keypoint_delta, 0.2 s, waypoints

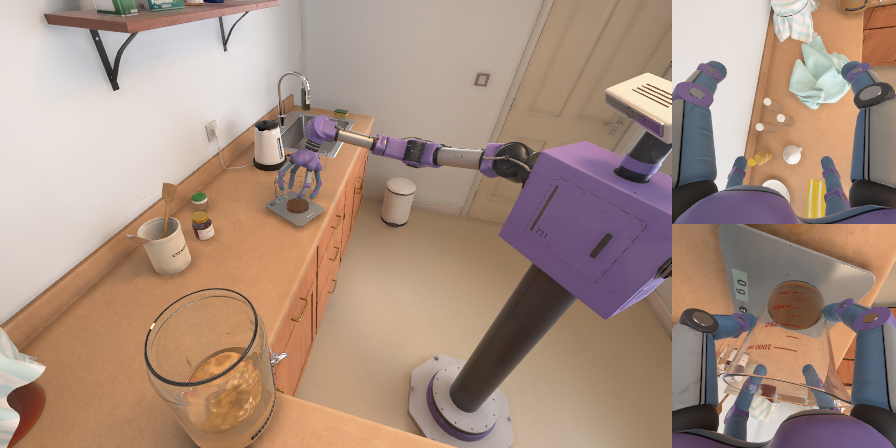R -135 720 1078, -34 87 -35, 41 -20 -89, 102, tips 0 -64 178, 81 1 179, 0 57 178, -55 0 177. L 635 255 -146, -64 75 -14, -46 -23 86, 195, tips 0 110 179, 110 0 179, 0 -110 179, -110 0 179. Camera 1750, 3 64 77, 100 -5 0

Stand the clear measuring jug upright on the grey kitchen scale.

R502504500502495487491503513t500536489i444499487m499451479r546501480 L500500500
